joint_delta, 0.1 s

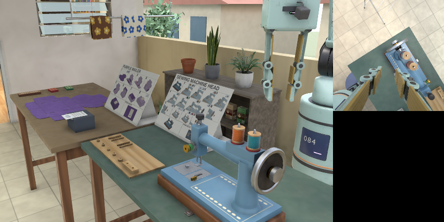R joints -14 17 113 1 49 143, 640 150 392, 1 1 -100, 76 -65 0, 42. Torso joints 164. Base. Camera 1348 634 610, -54 -78 -32, -82 57 -1

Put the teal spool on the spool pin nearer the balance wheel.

done
